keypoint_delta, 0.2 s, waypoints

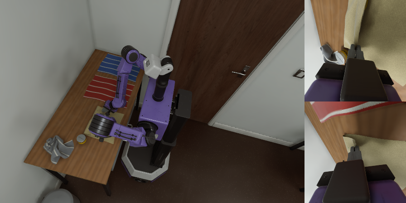R -202 1209 721, -59 80 13, 78 60 -17, 2. L -241 1211 549, -59 80 13, 78 60 -16, 7. Base. Camera 1365, 11 82 56, 99 -14 0

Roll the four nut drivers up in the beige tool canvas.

R506505499501502499494497501 L505505499495496500503501499 B500500500
